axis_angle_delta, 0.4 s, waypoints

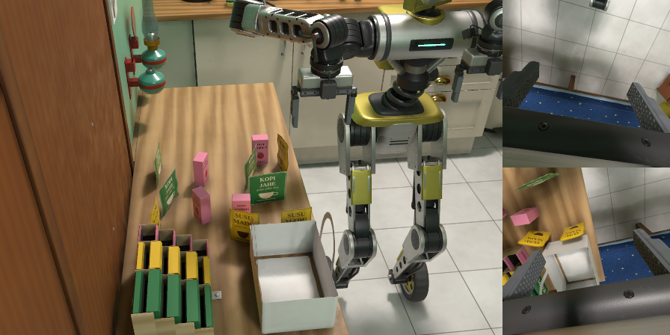R 380 -350 308, 0 0 -100, 0 100 0, 110. L 260 80 280, 0 0 -100, -2 100 0, 110. Base. Camera 1421 -614 949, -80 8 -59, 10 99 0

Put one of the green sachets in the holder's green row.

right position: 0.0 0.0 0.0; rotation: -0.17 -0.50 -0.85 0.1
left position: 0.0 0.0 0.0
base: 0.9 0.0 -2.8
